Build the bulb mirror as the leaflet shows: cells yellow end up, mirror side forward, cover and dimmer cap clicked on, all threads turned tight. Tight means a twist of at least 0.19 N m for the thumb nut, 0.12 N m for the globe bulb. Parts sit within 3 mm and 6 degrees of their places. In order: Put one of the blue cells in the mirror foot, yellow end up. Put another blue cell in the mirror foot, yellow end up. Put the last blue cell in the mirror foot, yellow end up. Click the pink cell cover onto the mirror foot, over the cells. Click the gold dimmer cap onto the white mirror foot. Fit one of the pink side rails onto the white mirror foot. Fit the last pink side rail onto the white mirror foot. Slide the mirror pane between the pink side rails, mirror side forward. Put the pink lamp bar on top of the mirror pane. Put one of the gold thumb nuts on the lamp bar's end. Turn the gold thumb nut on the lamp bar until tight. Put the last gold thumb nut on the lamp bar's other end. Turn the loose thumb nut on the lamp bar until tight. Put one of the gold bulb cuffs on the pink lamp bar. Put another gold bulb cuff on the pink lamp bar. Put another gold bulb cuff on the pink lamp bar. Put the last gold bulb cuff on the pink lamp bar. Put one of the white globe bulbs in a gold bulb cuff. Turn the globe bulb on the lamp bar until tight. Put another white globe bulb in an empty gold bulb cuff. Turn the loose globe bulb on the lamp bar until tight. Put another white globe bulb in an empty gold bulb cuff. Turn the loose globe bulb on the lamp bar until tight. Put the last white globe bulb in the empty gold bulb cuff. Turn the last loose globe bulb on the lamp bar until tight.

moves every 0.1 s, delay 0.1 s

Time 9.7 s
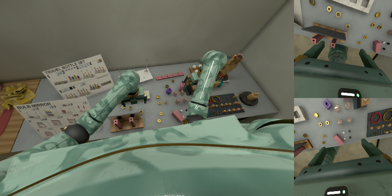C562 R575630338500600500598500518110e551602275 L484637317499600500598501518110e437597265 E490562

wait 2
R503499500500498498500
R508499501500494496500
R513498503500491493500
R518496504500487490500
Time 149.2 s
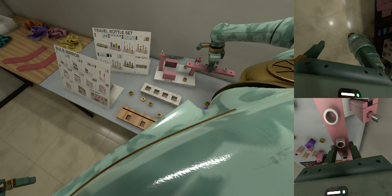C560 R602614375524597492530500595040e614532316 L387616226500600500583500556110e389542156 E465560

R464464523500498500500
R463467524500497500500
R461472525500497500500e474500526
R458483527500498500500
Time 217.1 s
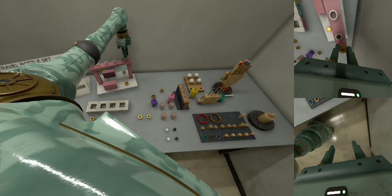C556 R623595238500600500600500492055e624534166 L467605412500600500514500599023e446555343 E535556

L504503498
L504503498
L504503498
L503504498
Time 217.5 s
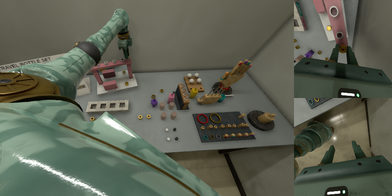C556 R623595238500600500600500492055e624534166 L469606411500600501514500599023e446556342 E535556

L502505499
L500505500
L500505500
L500505500
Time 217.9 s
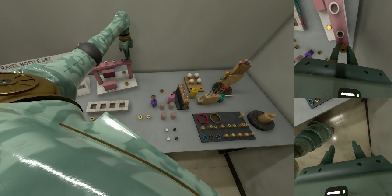C556 R623595238500600500600500492055e624534166 L470609411500600500514500599023e447557342 E535556

L499505500
L499505499
L500505500
L500500500
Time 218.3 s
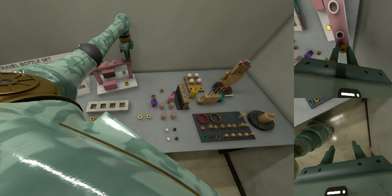C556 R623595238500600500600500492055e623534166 L470611411500600500514500599023e447557342 E535556

hold
hold
hold
hold
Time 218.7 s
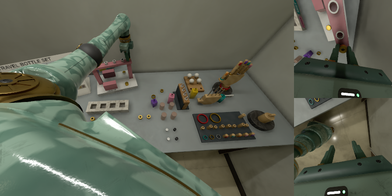C556 R623595238500600500600500492055e624534166 L470611411500600500514500599023e447557342 E535556

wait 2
L499500500500510500500
L499500500500524500500
L499500500500538500500
L499500500500549500500
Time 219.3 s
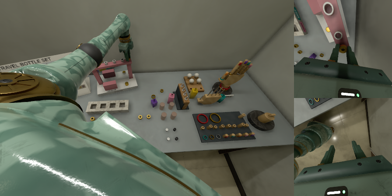C556 R623595238500600500600500492055e623534166 L470611411500600500531500595023e447557342 E535556

L500499500501554500500
L500499500501555500500
L500499500501554500500
L500499500501555500500
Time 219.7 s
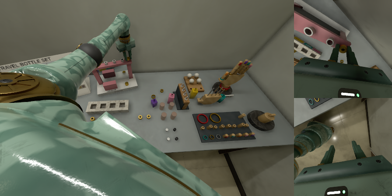C556 R623595238500600500600500492055e624534166 L470611411500600500589500546023e447557342 E535556

L500500500501555500500
L500500500500555501500
L500500500500555501500
L500500500501555500500
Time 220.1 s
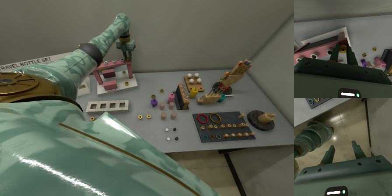C556 R623595238500600500600500492055e624534166 L470611411500600500594500466023e448557342 E535556

L500499500501555500500
L500499500501555501500
L500499500501555501500
L500499500501555500500
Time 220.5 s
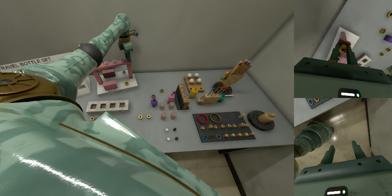C556 R623595238500600500600500492055e624534166 L470611411500600500538500408023e448557342 E535556

L500500500501555500500
L500500500501555500500
L500500500501549500500
L500500500501540500500
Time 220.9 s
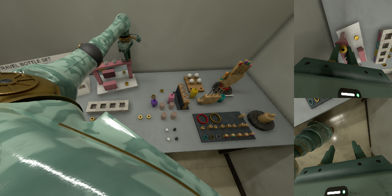C556 R623595238500600500600500492055e624534166 L470611411500600500458500409023e448557342 E535556

L500500500501525500500
L500500500501510500500
hold
hold
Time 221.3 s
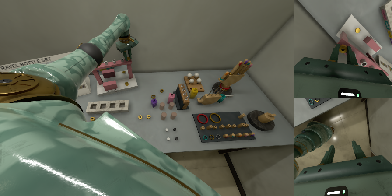C556 R623595238500600500600500492055e624534166 L470611411500600500426500433023e448557342 E535556

L500500500500499500512
L500500500500497500500
L500500500501485500500
L499499500501471500500
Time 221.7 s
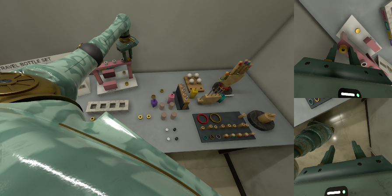C556 R623595238500600500600500492055e624534166 L470611411500600500429500430035e448557342 E535556

L499499500500458500500
L500499500500449499500
L501500500500445499500
L500500499499443500500
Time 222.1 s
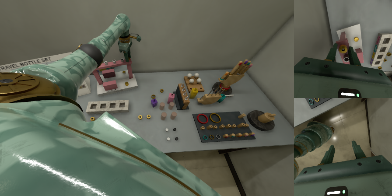C556 R623595238500600500600500492055e624534166 L470611411500600501487501401035e448558342 E535556

L500499499499443500500
L500499500500444499500
L500500500500444499500
L499500499499444500500
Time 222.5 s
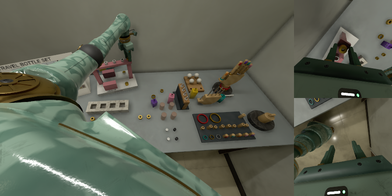C556 R623595238500600500600500492055e624534166 L470611411500600501567500426035e448558342 E535556

L500499499499444500500
L500499500500443500500
L500500500500443500500e497498499
L500500499500443499500
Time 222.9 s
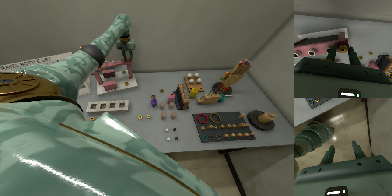C556 R623595238500600500600500492055e624534166 L470611411500600500600500501035e449558342 E535556

L499499500500444499500
L500499500500444499500
L500500500500444500500
L500500499500445500500
